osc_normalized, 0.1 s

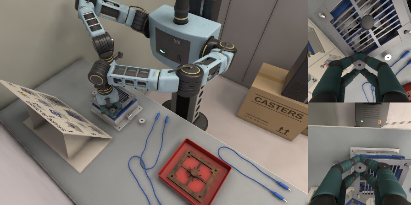R 393 -145 108, 0 0 -100, -5 100 0, 0, tips 19 -5 131, 19 6 131, -19 7 132, -19 -4 131. L 514 -22 108, 0 0 -100, -81 58 0, 0, tips 19 4 130, 19 -7 131, -19 -4 130, -19 7 130. Base. Camera 786 460 806, -47 -41 -78, -63 78 -3

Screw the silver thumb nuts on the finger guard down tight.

[0.000, 0.000, 0.000, 0.000, 0.001, -0.006, 1.00, 0.000, 0.000, 0.000, 0.000, 0.000, 0.000, 0.000, 0.000, 0.000, 0.000, 0.000, 0.000, 0.000, 0.000, 0.000, 0.000, 0.001, -0.006, 1.00, 0.000, 0.000, 0.000, 0.000, 0.000, 0.000, 0.000, 0.000, 0.000, 0.000, 0.000, 0.000, 0.000, 0.000, 0.000]
